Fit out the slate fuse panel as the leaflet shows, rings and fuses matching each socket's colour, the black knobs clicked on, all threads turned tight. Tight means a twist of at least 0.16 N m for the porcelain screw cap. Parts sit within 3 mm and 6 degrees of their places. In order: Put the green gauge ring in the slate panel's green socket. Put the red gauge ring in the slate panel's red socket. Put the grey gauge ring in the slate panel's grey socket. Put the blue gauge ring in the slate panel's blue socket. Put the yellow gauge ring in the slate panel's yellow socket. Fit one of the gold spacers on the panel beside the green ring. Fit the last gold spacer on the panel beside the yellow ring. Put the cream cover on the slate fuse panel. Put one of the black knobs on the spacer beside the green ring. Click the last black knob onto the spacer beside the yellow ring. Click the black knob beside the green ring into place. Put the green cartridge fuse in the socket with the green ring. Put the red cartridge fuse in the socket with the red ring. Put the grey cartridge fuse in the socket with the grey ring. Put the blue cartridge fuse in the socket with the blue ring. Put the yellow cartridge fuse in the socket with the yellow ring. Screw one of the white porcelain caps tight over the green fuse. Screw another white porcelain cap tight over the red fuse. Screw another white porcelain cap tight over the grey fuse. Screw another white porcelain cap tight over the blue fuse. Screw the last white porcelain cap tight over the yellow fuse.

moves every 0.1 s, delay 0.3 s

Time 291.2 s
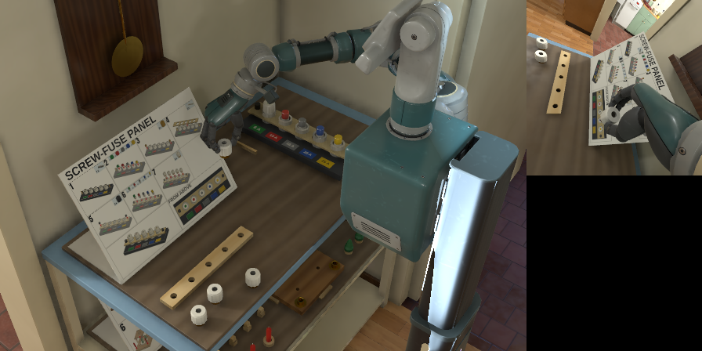C542 R480772578500600500409500458028t515526624i524569625m507569625r490543555l478542551e580722612

hold
hold
hold
R505495507501499501500
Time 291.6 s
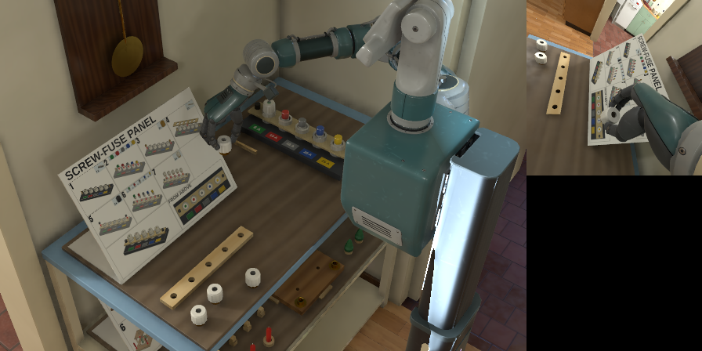C542 R480771578500600500409500458028t515526624i524569625m507568625r490543555l478542551e580721612

R510492517501498501500
R518494531500497501500
R523501541500497500500
R525506547500497500500
R526510547500496500500e524500500
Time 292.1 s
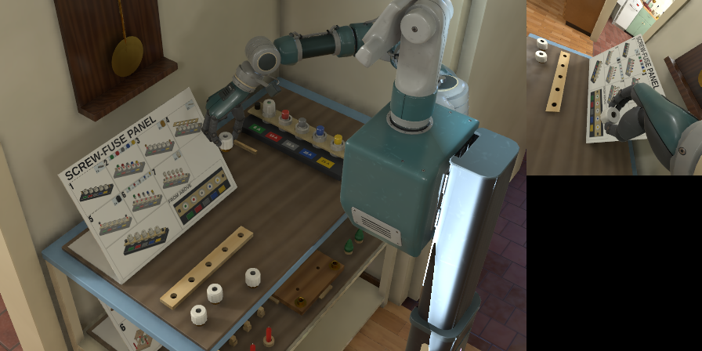C542 R483770584499600500410500456028t515526624i524569625m507568625r490543555l478542551e585720613

R525511546500496500500e521502499
R525512546500496500500e515503499
R525513546500496500500
R525512547500496500500
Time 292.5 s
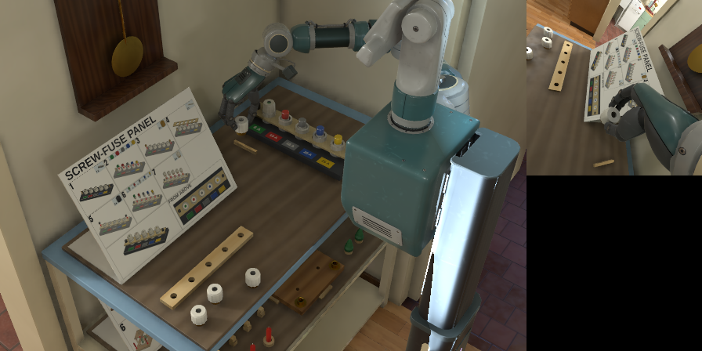C542 R493773604499600500412499452028t515526624i524569625m507568625r490543555l478542551e595721613

R525512547501496499500
R525512546501496499500
R525514545501497500500
R525515545500497500500e491505500
